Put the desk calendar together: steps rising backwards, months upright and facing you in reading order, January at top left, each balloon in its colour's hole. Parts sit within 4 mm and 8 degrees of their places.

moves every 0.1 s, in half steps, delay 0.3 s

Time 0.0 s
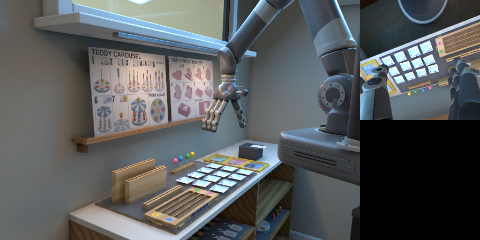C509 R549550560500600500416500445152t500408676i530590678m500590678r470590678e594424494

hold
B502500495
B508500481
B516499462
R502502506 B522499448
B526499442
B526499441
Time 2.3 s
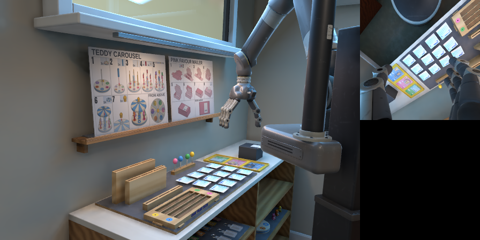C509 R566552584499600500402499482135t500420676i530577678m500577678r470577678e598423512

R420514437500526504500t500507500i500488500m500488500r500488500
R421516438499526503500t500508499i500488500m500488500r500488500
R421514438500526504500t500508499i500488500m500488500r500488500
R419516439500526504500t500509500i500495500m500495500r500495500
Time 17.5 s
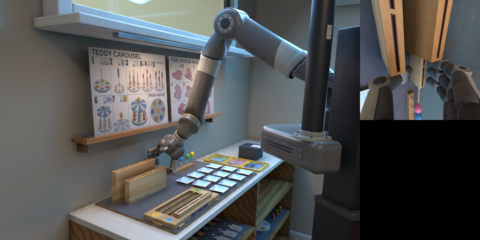C509 R477602573451580534434440545036t500469676i530528678m500529678r470529678e543458519

hold
hold
hold
R494502501498500496500
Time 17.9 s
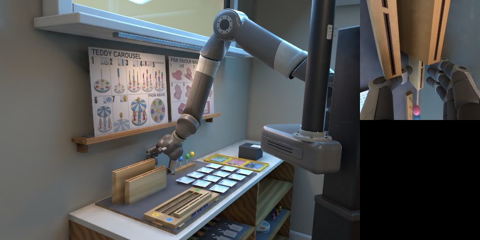C509 R477602573450580534434440545036t500469676i530528678m500529678r470529678e543458519

R487506506495498493500
R487510506494498492500
R493512505494500492500
R496510502494500492500
R499510503495500493500t500504500i500496500m500496500r500496500
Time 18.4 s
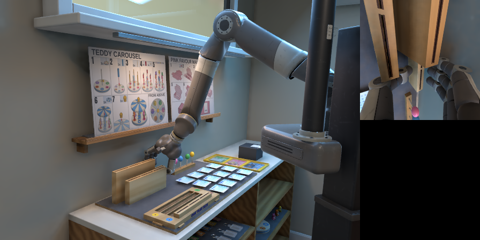C509 R475603574453582532432443546036t500469676i530528678m500529678r470529678e543459521

R501508502496500495500i500495500r500495500
Rt500504500m500496500r500495500
R500500500t500504500i500496500m500496500r500495500
Rt500502500i500499500m500499500r500499500
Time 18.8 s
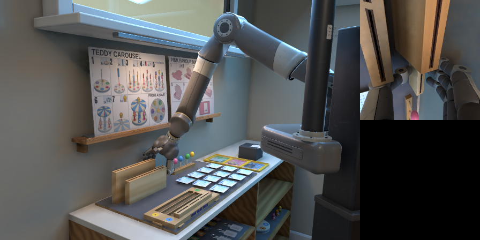C509 R475606574458586528428449548033t500471676i530527678m500527678r470527678e544461524

Rt500509498i500495499m500496499r500496499
Rt500517494i500491497m500492498r500492497
R500500500t500522491i500488496m500489497r500488496
Rm500490497
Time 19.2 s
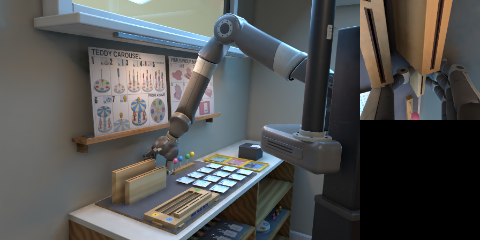C509 R475606574458587528428450548026t500474676i530523678m500524678r470523678e544461525

R500498500t500519492i500489497m500489497r500487496
R500496500
R502490499
R502482499t500520492
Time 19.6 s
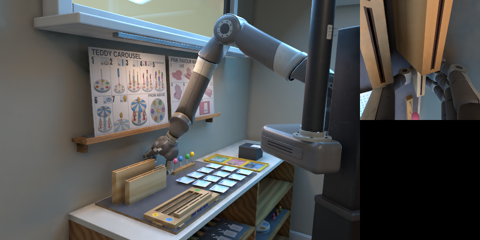C509 R475606574458587528428450548018t500479674i530520677m500520677r470521677e544461525

R502478499
R502474499
R502478499
R501482497
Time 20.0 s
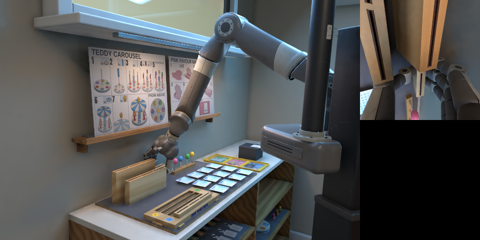C509 R475604574458587528428450548017t500479675i530519677m500519677r470519677e545459524

R499490498
hold
R500498500
hold
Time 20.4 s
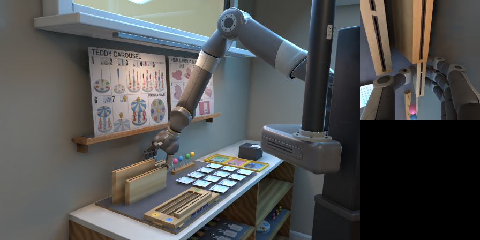C509 R475599574458587528428450548017t500479675i530519677m500519677r470519677e547456523

hold
R506500504499506498500
R511500506497510497500
R516498506497512497500
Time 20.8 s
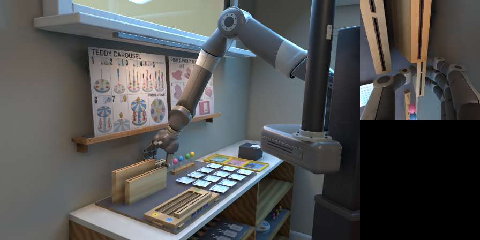C509 R475599574458587528428450548017t500479675i530519677m500519677r470519677e547456523

R519498509497514497500
R517498508497516497500
R514498507497516497500
R517498508498514496500
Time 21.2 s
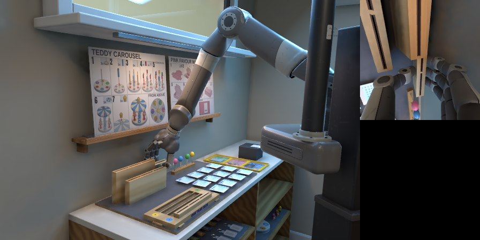C509 R478599575462588529431452555017t500479675i530519677m500519677r470519677e546456522

R519498509498514494500
R522498510496516495500
R525498513497518497500
R538498518497520497500r500490497
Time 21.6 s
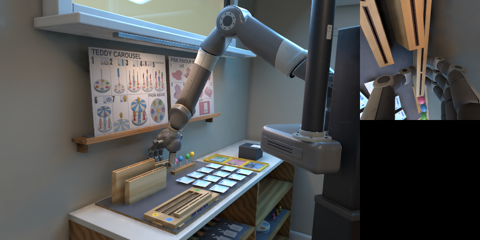C509 R482599577468590531437455563017t500479675i530519677m500519677r470519677e545455519

R548496520497520497500
R561492526497520497500
R570490526495520498500
R581486521494514496500
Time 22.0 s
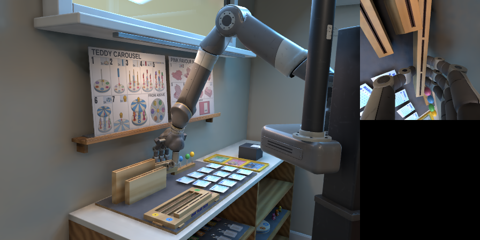C509 R489599581475591533445459573017t500479675i530519677m500519677r470519677e545454518

R590478516494508496500
R596472506494502496500
R597468493494496496500
R584474461494488496500
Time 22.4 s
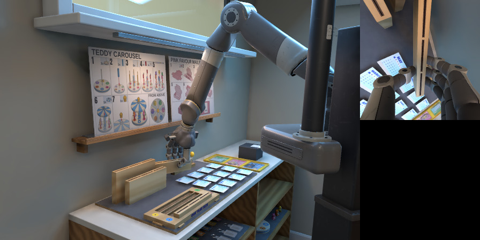C509 R505596586482593532454463581017t500479675i530519677m500519677r470520677e553448522

R560484428494484496500
R525496406494482496500
R494506396496482495500
R482512394496482495500
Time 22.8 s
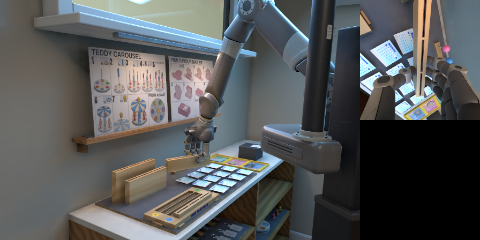C509 R525591580482595527449468580017t500479675i530519677m500519677r470520677e567438522

R480512393497482497500
R482510392497480497500
R482510392495482498500
R478512394495482498500
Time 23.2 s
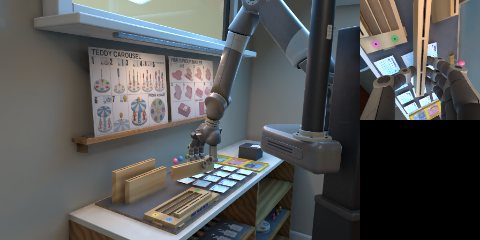C509 R524592557482596522437471573017t500479675i530519677m500519677r470520677e563435511

R475514397495480498500
R470516402496480500500
R468518411494482502500
R484520437496488502500
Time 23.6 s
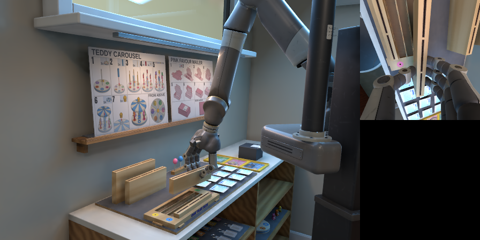C509 R519595534480597517427474563017t500479675i530519677m500519677r470520677e557435500

R503520462498494501500
R507514482
R504504494
R502500499498500501500
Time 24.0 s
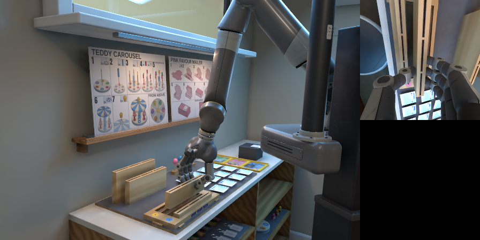C509 R515599517479597513420475555017t500479675i530519677m500519677r470520677e551437494

hold
hold
hold
hold
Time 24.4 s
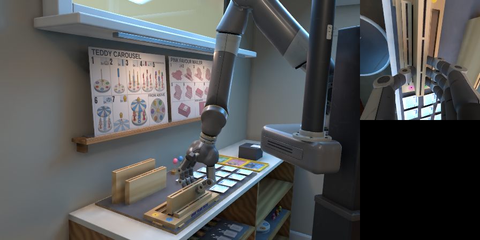C509 R515600515478597512420475555017t500479675i530519677m500519677r470520677e551438494

R501500502
R503504503
R503508501
R502508499
R500506500
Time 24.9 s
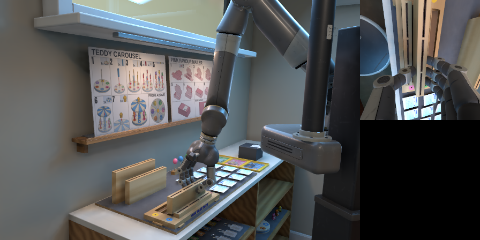C509 R516601516478597512420475555017t500479675i530519677m500519677r470520677e551438495

R500504500
R500504500
R500506500
R500508500
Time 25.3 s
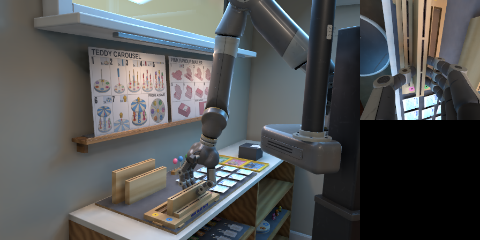C509 R516603516478597512420475555017t500479675i530519677m500519677r470519677e549439495

R500506500i500489496m500490496
R500504500
hold
hold
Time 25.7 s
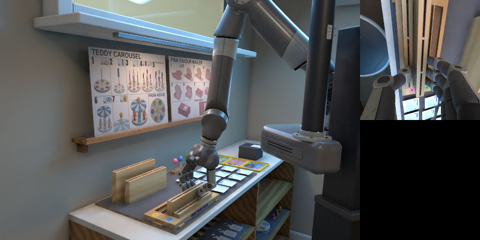C509 R516604516478597512420475555017t500479675i530519677m500519677r470519677e548440496

R500500500500500500500t500515494i500492497m500492497r500493498
Rt500505498i500497499m500497499r500498499
Rt500499500i500501500m500501500r500501500
Rt500498500i500502500m500502500r500502500
Rt500497500i500503500m500503500r500503500
Rt500496500i500503500m500503500r500503500
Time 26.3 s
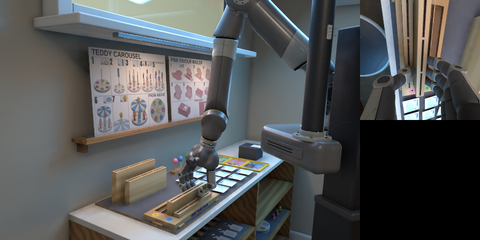C509 R516604516478597512420475555018t500478675i530520678m500520677r470520677e548441496

hold
Rt500496501
hold
Rt500496501
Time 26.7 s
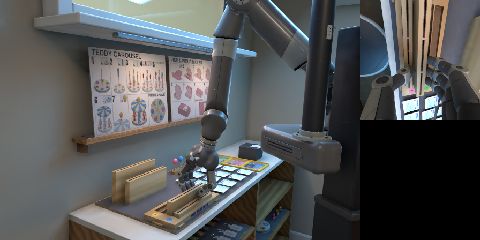C509 R516604516478597512420475555024t500476674i530523678m500523677r470523677e548441496

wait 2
R503486501t500496501
R499468498
R481450491499500498500t500499500i500502500m500501500r500501500
R458442483t500498501m500502501
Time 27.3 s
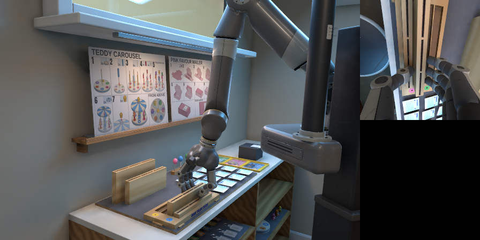C509 R516603516478597512420475555028t500473675i530524678m500524677r470524678e549439496

R432448473498500496500t500502500i500499500m500500501r500499500
R412456464498500494500t500501500i500500501m500501500r500501500e501492467
R406460460t500502500i500499500m500499500r500499500e492500471
R406462460498500496500t500501500i500501500m500501500r500501500e487506475
